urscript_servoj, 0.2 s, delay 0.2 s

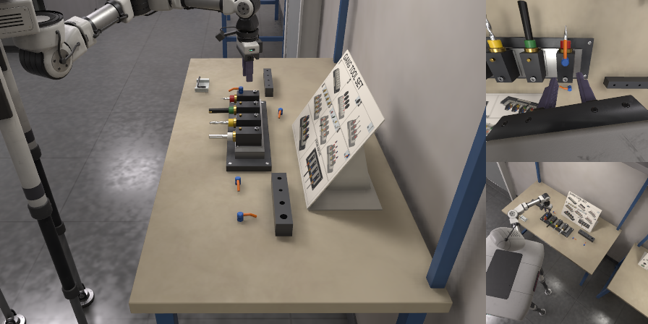R joints -36 102 92 83 78 89 146, 819 -56 1012, 1 0 -100, 21 98 0, 36. Torso joints 676. Base. Camera 221 -1259 1610, 35 74 -57, 90 -44 0
servoj([-0.6352, 1.7861, 1.6099, 1.4521, 1.3607, 1.5550, 2.5427])
rq_move(172)
set_torso([0.676])
set_base([0.000, 0.000, 0.0000])

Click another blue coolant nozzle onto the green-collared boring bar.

servoj([-0.4193, 1.7502, 1.6814, 1.0864, 1.3605, 1.5590, 2.1939])
